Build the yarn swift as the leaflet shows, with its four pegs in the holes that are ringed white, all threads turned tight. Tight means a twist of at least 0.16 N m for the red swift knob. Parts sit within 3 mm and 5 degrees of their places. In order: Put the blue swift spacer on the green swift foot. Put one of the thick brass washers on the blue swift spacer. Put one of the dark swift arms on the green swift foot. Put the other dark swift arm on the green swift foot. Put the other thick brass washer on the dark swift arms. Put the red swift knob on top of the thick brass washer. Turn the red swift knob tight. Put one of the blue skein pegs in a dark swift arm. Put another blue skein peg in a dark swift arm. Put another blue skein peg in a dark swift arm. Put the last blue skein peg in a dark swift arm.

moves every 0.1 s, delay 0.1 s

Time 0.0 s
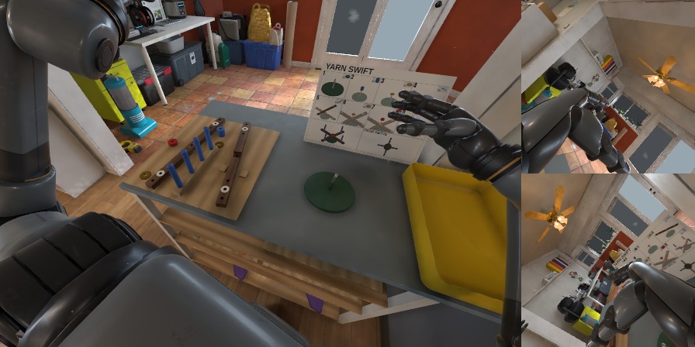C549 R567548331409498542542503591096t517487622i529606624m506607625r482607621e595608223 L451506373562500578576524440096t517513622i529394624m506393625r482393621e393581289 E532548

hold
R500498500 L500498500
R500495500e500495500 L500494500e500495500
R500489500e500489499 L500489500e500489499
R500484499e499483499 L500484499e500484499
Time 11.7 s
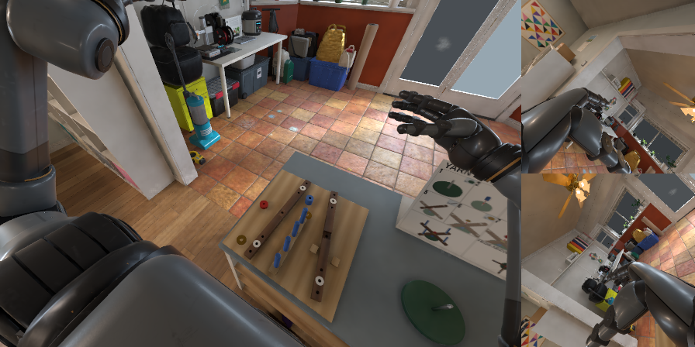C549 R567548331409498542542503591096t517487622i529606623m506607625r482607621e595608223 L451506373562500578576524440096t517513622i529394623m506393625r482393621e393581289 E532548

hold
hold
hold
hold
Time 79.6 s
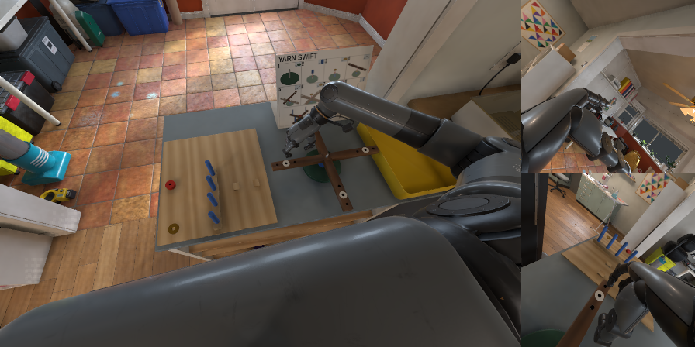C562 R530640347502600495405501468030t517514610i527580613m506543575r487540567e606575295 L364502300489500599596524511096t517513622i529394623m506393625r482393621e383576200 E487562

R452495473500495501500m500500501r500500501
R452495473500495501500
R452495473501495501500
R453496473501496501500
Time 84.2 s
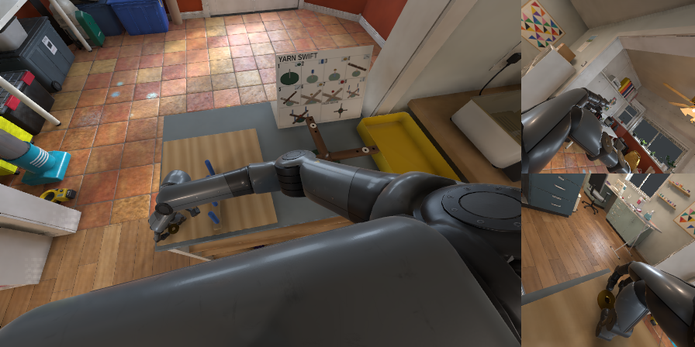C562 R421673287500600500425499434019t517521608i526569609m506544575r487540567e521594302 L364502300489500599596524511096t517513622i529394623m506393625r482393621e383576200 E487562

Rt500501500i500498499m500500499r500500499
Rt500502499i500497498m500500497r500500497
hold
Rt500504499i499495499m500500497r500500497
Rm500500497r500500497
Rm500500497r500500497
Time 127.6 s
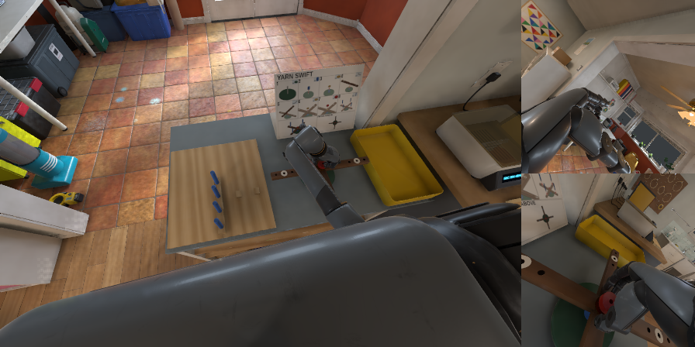C562 R564670354501600500595499530047t517515624i526579625m506579624r487540567e569619261 L364502300489500599596524511096t517513622i529394623m506393625r482393621e383577200 E487562

R500500499500439500500e562481467
R499500500500439500500
R499501500501438501500e564462485
R499500499501439501500
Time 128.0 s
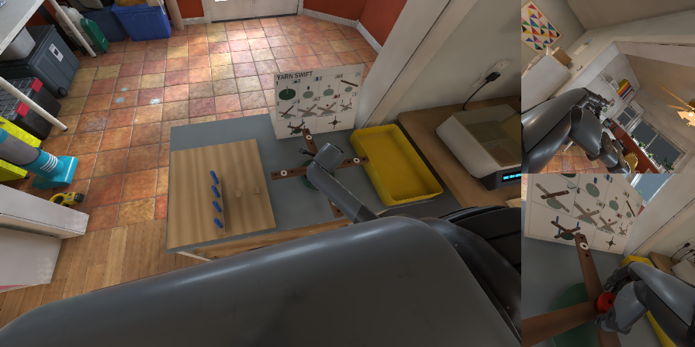C562 R564670354501600500535500594047t517515624i526579625m506579624r487540567e595608251 L364502300489500599596524511096t517513622i529394623m506393625r482393621e383576200 E487562

R499499499501439501500e560441517
R499499499500444501500
R501499500500456502500
R500499500500465502500
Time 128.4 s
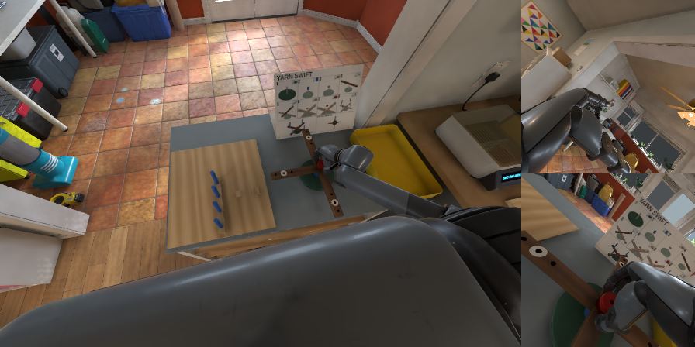C562 R563671353501600500464500593047t517515624i526579625m506579624r487540567e612590258 L364502300489499599596524511096t517513622i529394623m506393625r482393621e382577200 E487562

R499499500500469501500
R501499500500473501500
R504498501500479500500e499459540
R505498502500484500500e496470529
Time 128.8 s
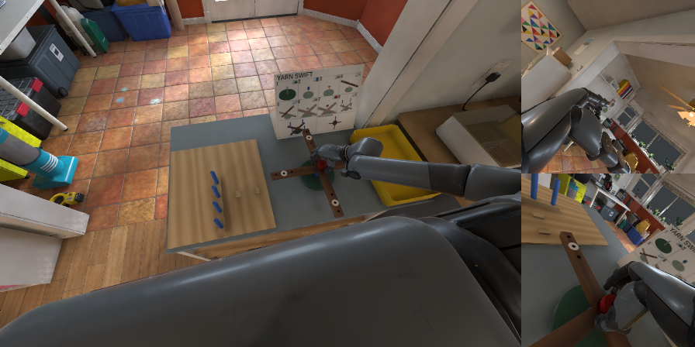C562 R564671353500600501426500568047t517515624i526579625m506579624r487540567e618565280 L364502300489500599596524511096t517513622i529394623m506393625r482393621e383577200 E487562

R503499500500486500500e494482523
R501498501500485500500
R499499500499485500500e497506504
R498498500499484500500
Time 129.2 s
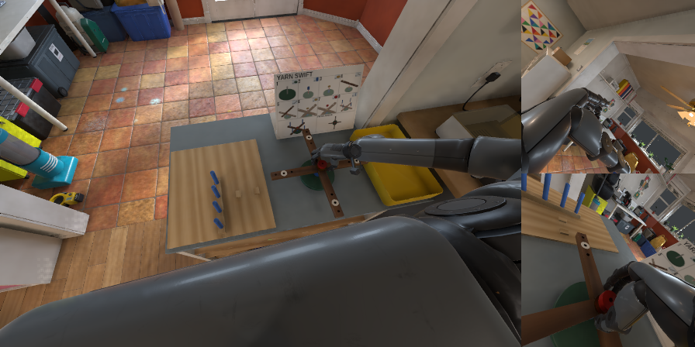C562 R565670353500600501415500553047t517515624i526579625m506579624r487540567e616560286 L364502300489500599596524511096t517513622i529394623m506393625r482393621e383577199 E487562

R500499499500484500500e499517494
R500499501500476500500
R501500499500461500500
R500499501500448500500
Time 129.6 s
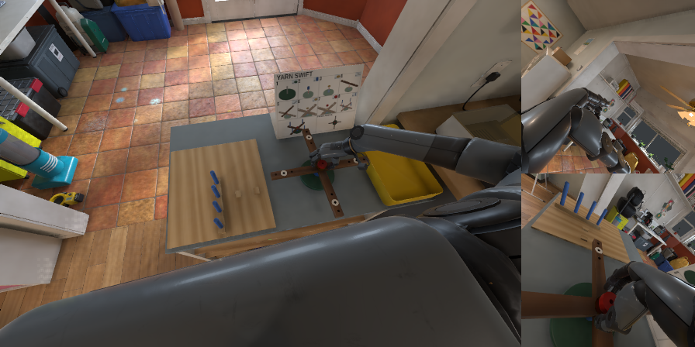C562 R564670353500600500403500523047t517515624i526579625m506579624r487540567e615567285 L364502300489500599596524511096t517513622i529394623m506393625r482393621e382576200 E487562

R500500501500443500500
R499499501500441499500
R500499501500439499500
R500499501500448499500t500504500i500495500m500496500
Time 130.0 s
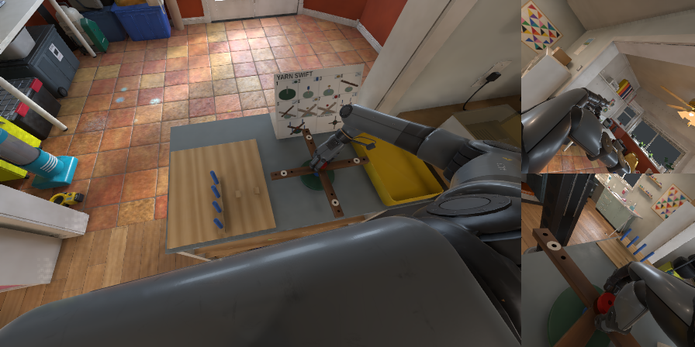C562 R564670352499600500418499442047t517515624i526579625m506579624r487540567e605577295 L364502300489500599596524511096t517513622i529394623m506393625r482393621e382576199 E487562

R500499501500471498500t500505500m500495500
Ri500495500
Rt500499500i499494500m500495500
Ri499494500m500495500
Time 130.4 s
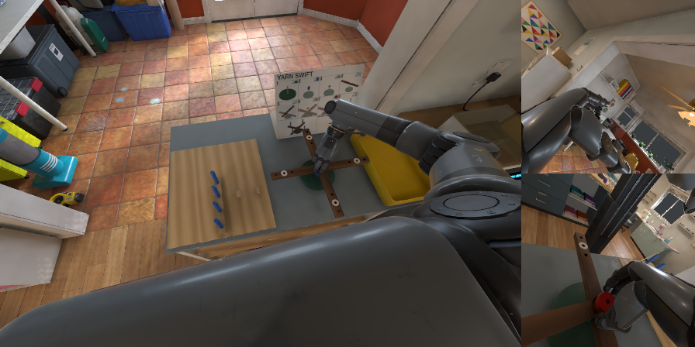C562 R565669353499600500445500417040t517517624i526574625m506574624r487540567e597579302 L364502300489500599596524511096t517513622i529394623m506393625r482393621e383576200 E487562

R500500500500500500500i499494500
Ri499494500m500495500
Ri499494500m500495500
Ri500499500
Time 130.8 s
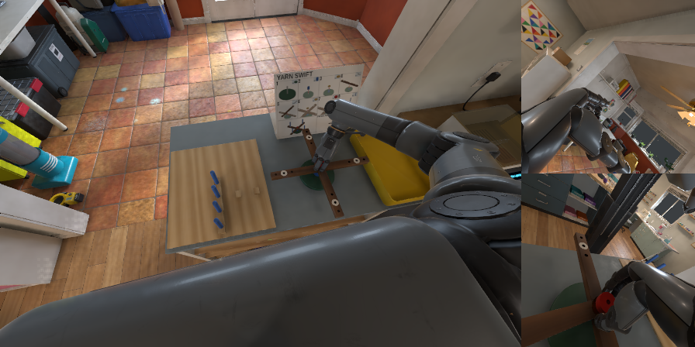C562 R564669353499600500445499417035t517516624i525567625m506568624r487540567e597579302 L364502300489500599596524511096t517513622i529394623m506393625r482393621e383576200 E487562

Rm500495500
Rm500495500
Rt500504500i500496499m500499500
Rt500509499i499494499m500498499r500500499
Rt501513498i499492498m500496498r500500497
R501500500500509500500t501510498m500496498
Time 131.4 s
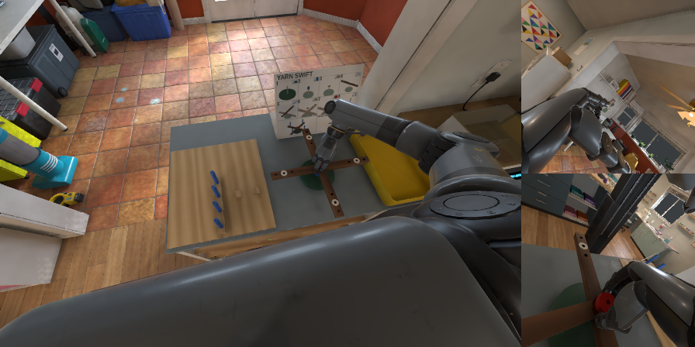C562 R564669353500600500445499417031t517518624i525566625m506565625r487540566e597579303 L364502300489500599596524511096t517513622i529394623m506393625r482393621e383576200 E487562

R501501500500532500500t501508499r500500497e518493486
R501501500500552500500t501508499r500500497
R501500500500560500500t501510498r500500497
R502500500500560501500t502512498i499492498m500495498r500500497
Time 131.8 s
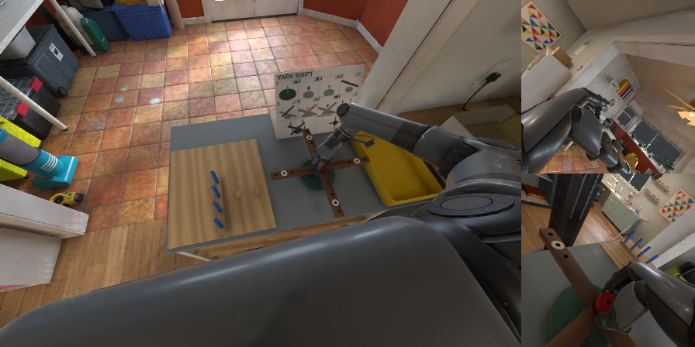C562 R564670353501600500406501466030t516518623i525566625m506565624r487540562e607576293 L364502300489500599596524511096t517513622i529394623m506393625r482393621e383576200 E487562

R502501500500557501500r500500497e528477468
R501501499499553501500
R501501499500539501500r500501498e513475490
R501501498500526501500r500501498
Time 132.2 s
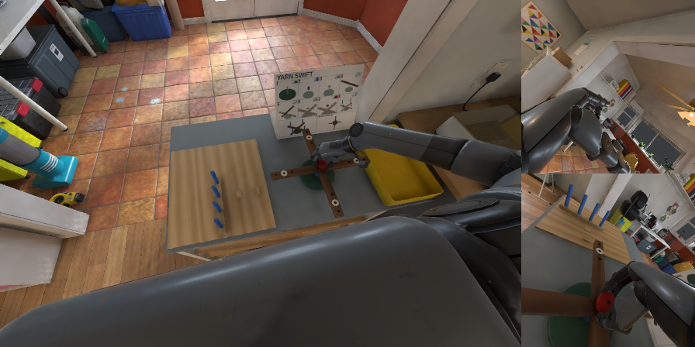C562 R565670354500600500407500537030t516519623i525566625m506565624r487540559e616566284 L364502300489500599596524511096t517513622i529394623m506393625r482393621e383577200 E487562

R501501498500519500500
R501501498500518500500
R500501497500518500500t503511499r500501499e504500491
R499501497499518501500
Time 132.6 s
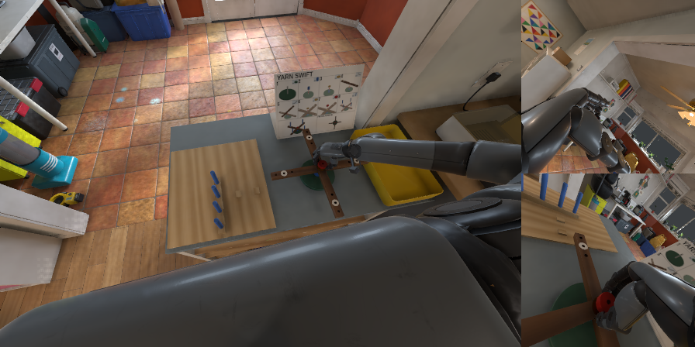C562 R565670354501600500421500561030t516519623i525566625m506565624r487541557e618562282 L364502300489500599596524511096t517513622i529394623m506393625r482393621e383577199 E487562

R498501497499519501500
R498501497500525501500
R499501497501532500500
R500500498501535500500
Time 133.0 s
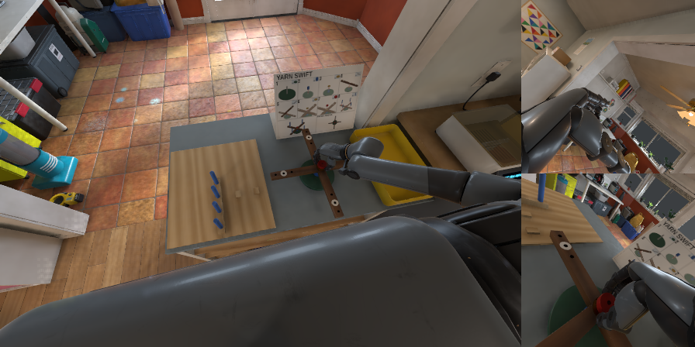C562 R564670354500600500447500585030t515518624i525565625m506565624r487542556e617578267 L364502300489500599596524511096t517513622i529394623m506393625r482393621e382577199 E487562

R500501498500542500500t505512498r500501500
R500501499500552500500
R500500499500559500500e439564470
R499501499500562500500
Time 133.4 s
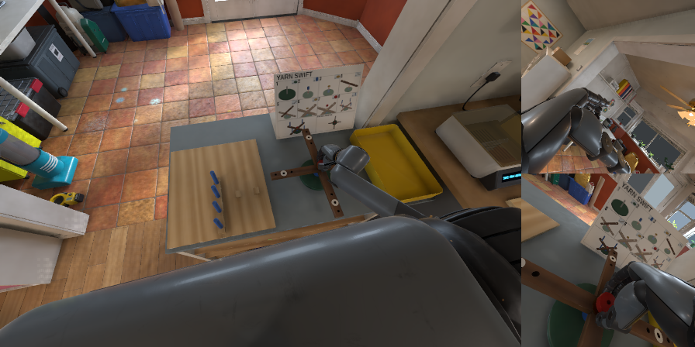C562 R564670354499600500505500600030t517519624i525566625m506565624r486543556e606598253 L364502300489500599596524511096t517513622i529394623m506393625r482393621e382576200 E487562

R498501499499562499500e434541506
R497500499499562499500
R497500500499561500500
R497500500500561500500e444513538
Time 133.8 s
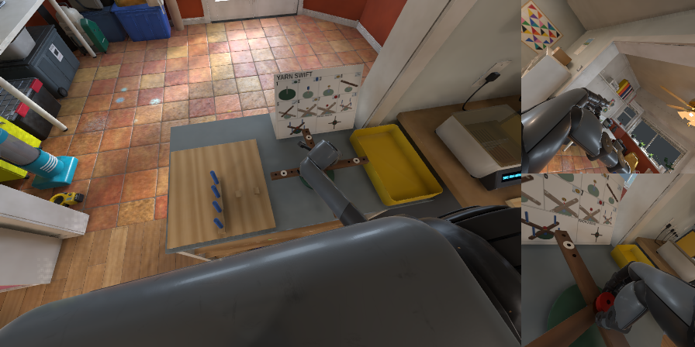C562 R565670354500600500588500548030t517519624i525566625m506565624r486543556e572618256 L364502300489500599596524511096t517513622i529394623m506393625r482393621e383577200 E487562

R496500500499560500500
R496500500499560500500t502511499m500496499e453497547
R496500501499545500500t501505499i500496499m500498499
R496500501499522499500t500499500i500499500m500499500
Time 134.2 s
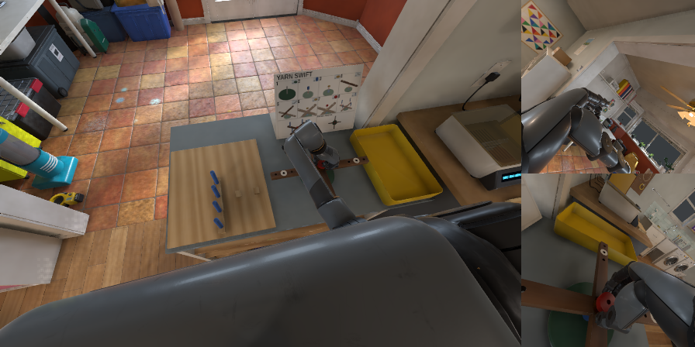C562 R565670354500600501597500475030t517519624i525566625m506565624r486543556e557619269 L364502300488500599596524511096t517513622i529394623m506393625r482393621e383577200 E487562

Ri500501500m500500499
R497500501t501497500i500501500m500500499
R497500501500500501500t500497500i500501500m500501500
Rt500496500i500502500m500502500
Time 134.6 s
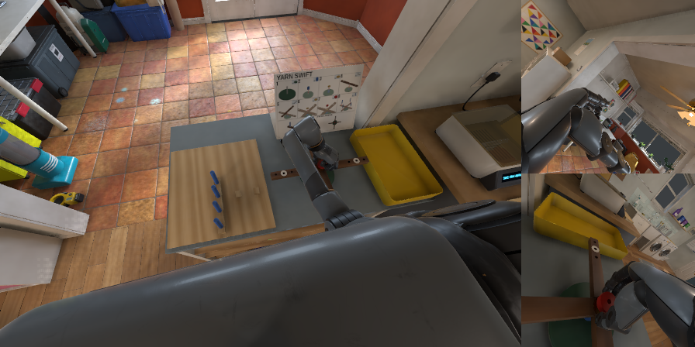C562 R564670354501600500594499465035t517517623i526569625m506568624r486543556e553618274 L364502300489500599596524511096t517513622i529394623m506393625r482393621e382577200 E487562

Rt500493500i501512499m500511500r500498504
Rt500496500i501512499m500512500r500499505
Rt500499500m500511500r500499505
Rt500503500i500502500m500503500r500499506
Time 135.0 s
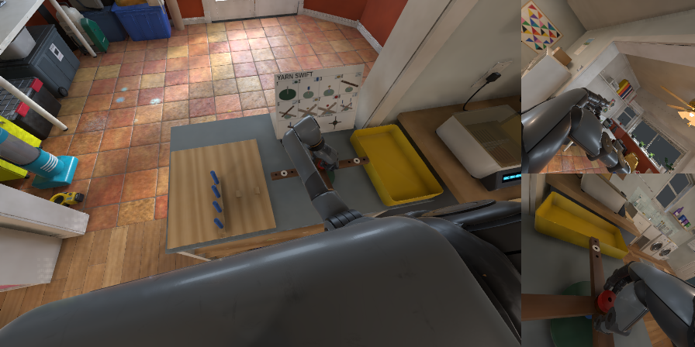C562 R564670354500600500594500465052t517512623i527581625m506580625r487542561e553618274 L364502300489500599596524511096t517513622i529394623m506393625r482393621e383577199 E487562

Ri500498500m500499500
Rm500497500r500499504
Ri500498500
hold
hold
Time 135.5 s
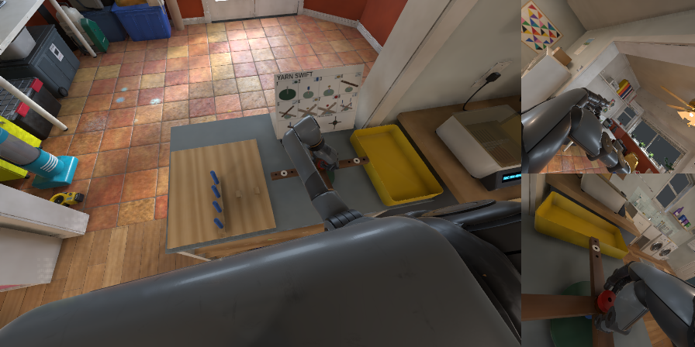C562 R564670354500600500594500465047t517515623i526579625m506579625r487540566e553618274 L364502300489500599596524511096t517513622i529394623m506393625r482393621e383577200 E487562

R500500500500484500500
R501500501500460500500e532505471
R501500500501445500500e552502462
R500500499501441500500
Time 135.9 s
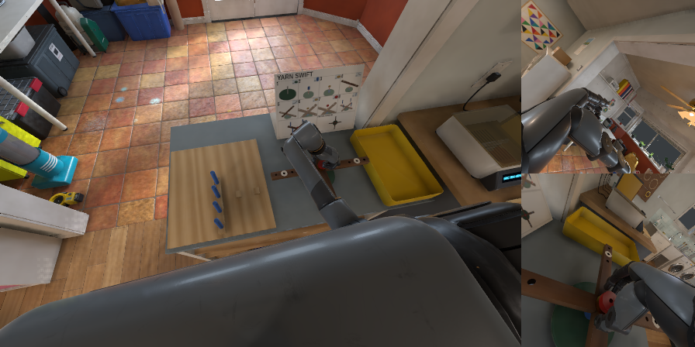C562 R564670354500600500600500502047t517515623i526578625m506578625r487540566e559619268 L364502300489500599596524511096t517513622i529394623m506393625r482393621e383577199 E487562

R500500499501439500500e560487463
R500500500500438500500
R499500500500439500500e563469477
R499500500501440501500
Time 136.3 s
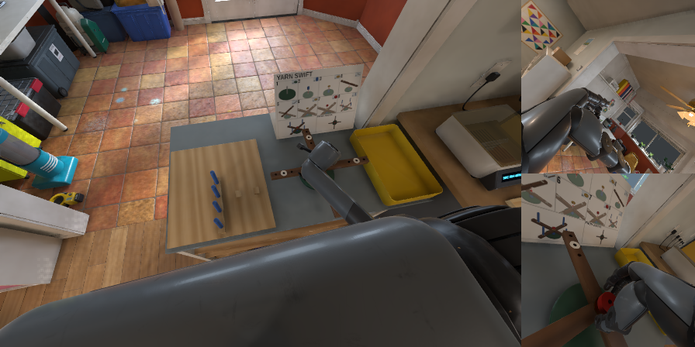C562 R564670354501600499561500580047t517515623i526578625m506578625r487540566e584614254 L364502300489499599596524511096t517513622i529394623m506393625r482393621e383577200 E487562

R499500499501439501500e562451502
R499500498501438501500
R500499499500447501500
R501498500500460502500
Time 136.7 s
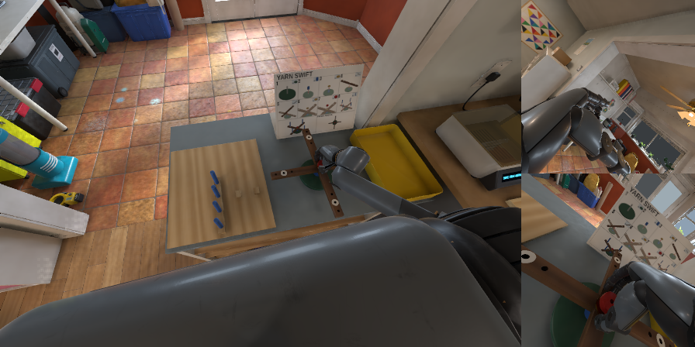C562 R563671353501600500469500595047t517515623i526578625m506578625r487540566e613588259 L364502300489499599596524511096t517513622i529394623m506393625r482393621e382576200 E487562

R500499500500467501500
R499499500500469501500
R502499501500475501500
R504498501500482501500
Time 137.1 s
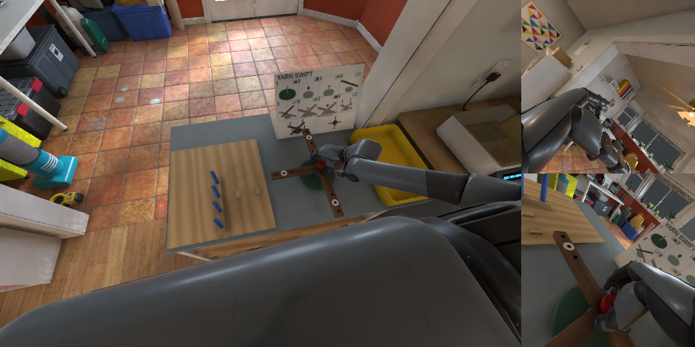C562 R563671353500600500433500575047t517515623i526578625m506578625r487540566e618573272 L364502300489500599596524511096t517513622i529394623m506393625r482393621e383576200 E487562

R503499500500487500500
R503499501500488499500e493476526
R502500500499488499500
R500498500499488500500
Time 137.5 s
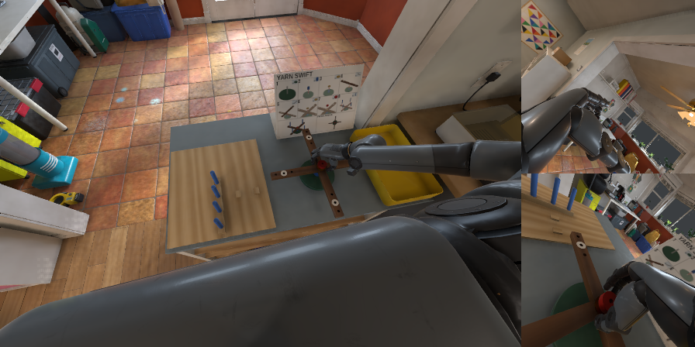C562 R565671353501600501419500558047t517515623i526578625m506578625r487540566e616558288 L364502300488500599596524511096t517513622i529394623m506393625r482393621e383577200 E487562

R498499499500487501500
R499499499500487500500e500513496
R500500499499488500500
R500500500499487500500
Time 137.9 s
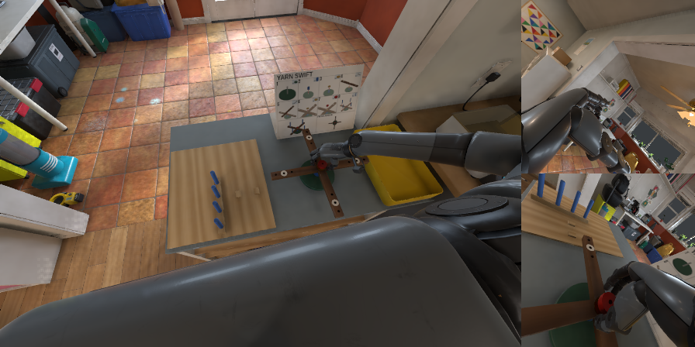C562 R565670353500600501410500544047t517515623i526578625m506578625r487540566e616560287 L364502300489500599596524511096t517513622i529394623m506393625r482393621e383577199 E487562

R500500500500473500500
R500500500500455500500
R500499500500444500500
R500499501500440500500
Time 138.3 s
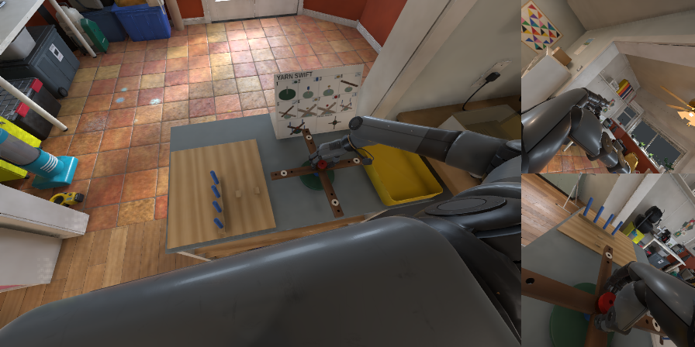C562 R565670353500600500400500496047t517515623i526578625m506578625r487540566e613568289 L364502300489500599596524511096t517513622i529394623m506393625r482393621e383577200 E487562

R500500501500439499500e466516535
R500500500500440499500t500501500i500499500m500499500
R500499501500458499500t500505500i500495500m500495500
R500499500500480498500
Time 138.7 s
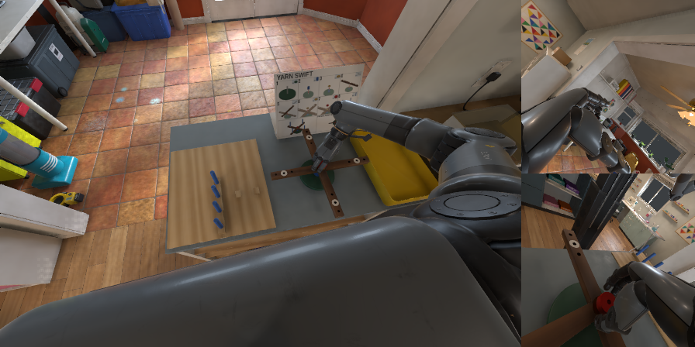C562 R564670353498600500441499419045t517516624i526577625m506577625r487540566e598576303 L364502300489500599596524511096t517513622i529394623m506393625r482393621e383576199 E487562

R501500499500495498500i500495500m500495500
R501500499t500499500i500495500m500495500
Ri500495500m500495500
Ri500495500m500495500
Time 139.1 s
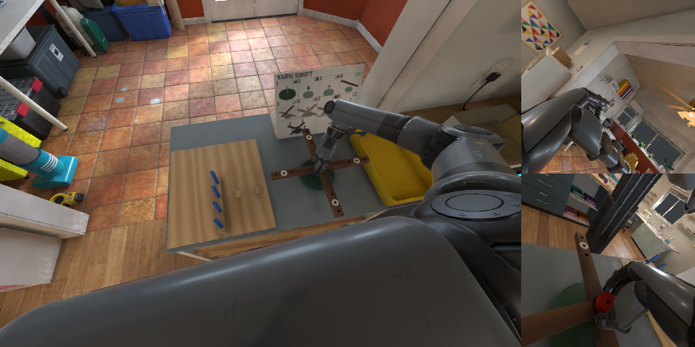C562 R564670353500600500445500416038t517517624i526571625m506571625r487540566e596576304 L364502300489500599596524511096t517513622i529394623m506393625r482393621e382576200 E487562

Ri500495500m500495500
Ri500495500m500495500
Ri499495500m500495500
Ri500500499m500495500
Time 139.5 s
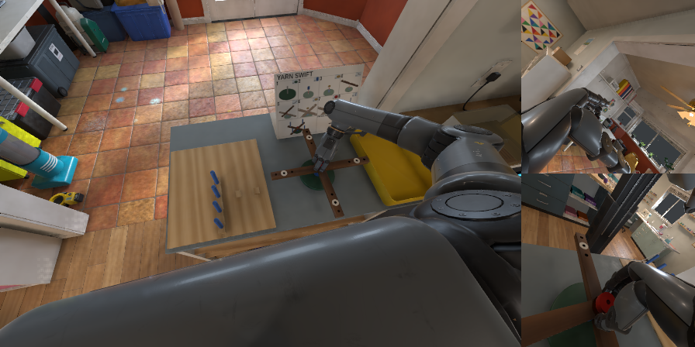C562 R565670353500600500445500416033t517516624i525567625m506566625r487540566e597576304 L364502300489500599596524511096t517513622i529394623m506393625r482393621e383576200 E487562

Rt500506499i500498499m500499499
Rt500511499i500496499m500498498r500500498
Rt501514499i499494499m500496498r500500497
R500500500500501500500t501509499i500495499m500496498
R500500500500518500500i500494499r500500497
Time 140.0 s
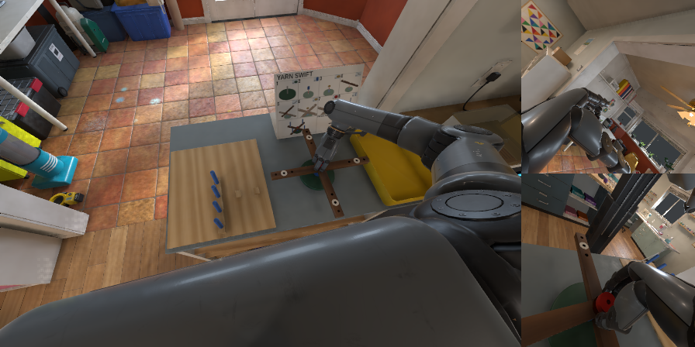C562 R565670353500600500445500417031t517519624i525567625m506566625r487540564e597576304 L364502300489500599596524511096t517513622i529394623m506393625r482393621e383576200 E487562

R500500500500542500500t501507499r500500497e523492480
R501500500500557500500t501508499
R501500500500561501500t501510499m500495499r500500497
R501501500500559501500t502511498i499494498e530478469
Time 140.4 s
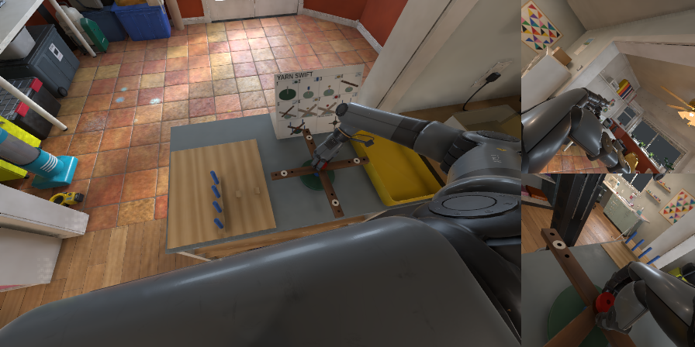C562 R564670353501600500407501464031t516518624i525566625m506566624r487540561e608572293 L364502300489500599596524511096t517513622i529394623m506393625r482393621e383577199 E487562

R501501499500559501500t503512498m500494498r500501497
R501501499500546501500i499493498
R500501498500528501500r500501498
R500501498500516501500r500501499
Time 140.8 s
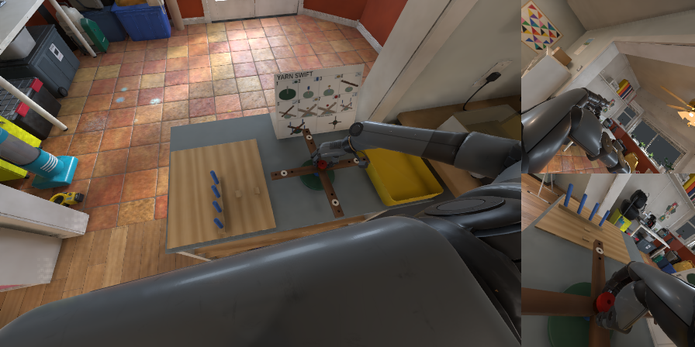C562 R565670353500600500405500532031t516519623i525567625m506566625r487541558e615564287 L364502300489500599596524511096t517513622i529394623m506393625r482393621e383576200 E487562

R500501498500512500500e501489503
R500501498500512500500
R500501497500512500500
R501501498500512500500
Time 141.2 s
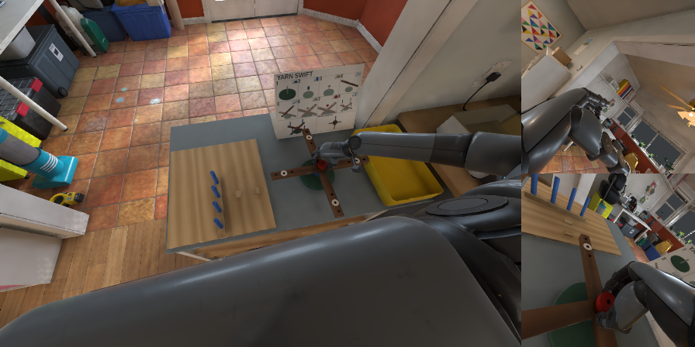C562 R565670354500600500414500551030t516519623i525567625m506566624r487542557e616560287 L364502300489500599596524511096t517513622i529394623m506393625r482393621e383576199 E487562

R500501497499511501500
R498501497499511501500
R498501497500511500500
R498501497500514500500
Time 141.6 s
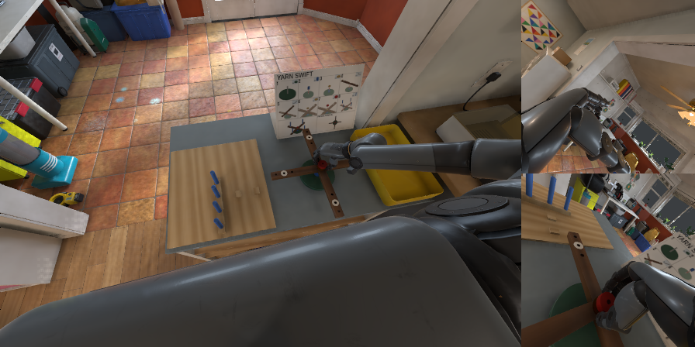C562 R565670353500600500424500565031t516519623i525566625m506566624r487542557e617560285 L364502300489500599596524511096t517513622i529394623m506393625r482393621e383576199 E487562

R498501497500521501500e503538462
R498501498500529501500
R499500498500533500500
R499500498500539500500t505512499r500501499
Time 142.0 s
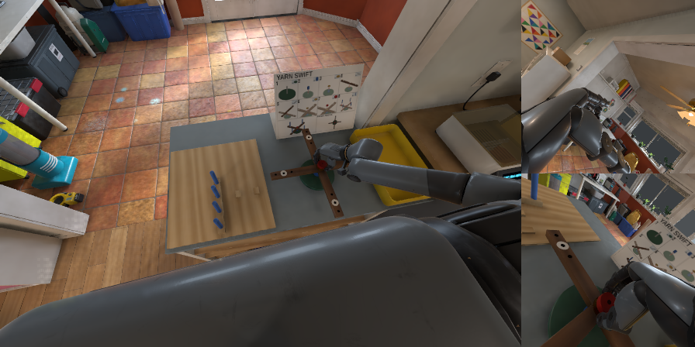C562 R564670354499600500451500587031t515518623i525566625m506566624r487542557e617580265 L364502300489500599596524511096t517513622i529394623m506393625r482393621e382576199 E487562

R499500499500550500500e463564456
R500500499500559500500
R499500499500562499500e441558484
R498500500500561499500
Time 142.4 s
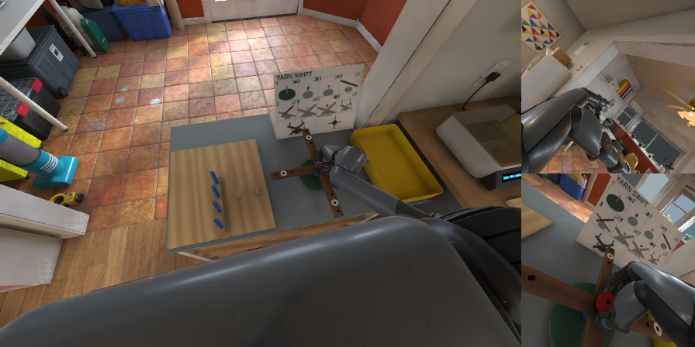C562 R564670354499600500524501597030t517519624i525567625m506566624r486543556e598605252 L364502300489500599596524511096t517513622i529394623m506393625r482393621e382577200 E487562

R497500500500561499500
R497500500500561500500e437528526
R497500500499561500500
R496500501499561500500e445510541
